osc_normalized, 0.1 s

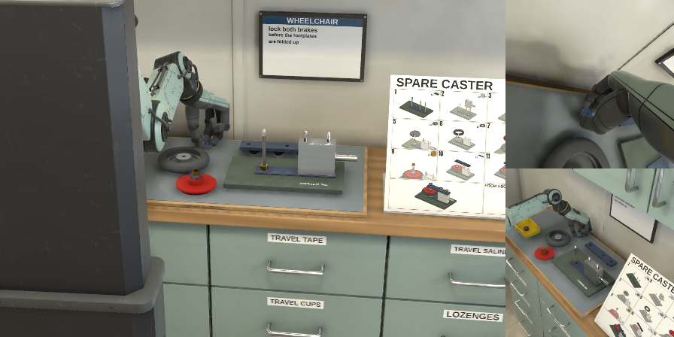R 818 -59 932, 3 -2 -100, 84 -54 3, 20, tips 19 33 150, 31 71 150, 8 72 150, -13 49 78. Base. Camera -1099 -354 1788, 90 8 -43, 9 -100 0

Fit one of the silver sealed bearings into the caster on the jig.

[-0.008, -0.003, 0.055, 0.000, 0.000, 0.000, 0.93, 0.000, 0.000, 0.000, 0.000, 0.000, 0.000, 0.000, 0.000, 0.000, 0.000, 0.000, -0.012, 0.000, 0.000, 0.000]
